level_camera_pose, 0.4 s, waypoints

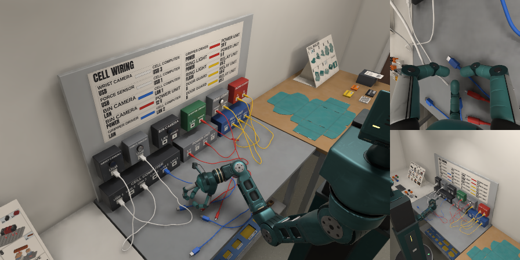R -12 934 730, -62 77 -17, 74 64 21, 24, tips 0 -20 137, 17 10 137, -18 10 137. Base. Camera 976, 1 61 79, 100 -1 0
R497734433438577483574564521024t500500500i500500500m500500500 B500500500

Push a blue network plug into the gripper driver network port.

R496735432438577483574564521024i500501500m500500499
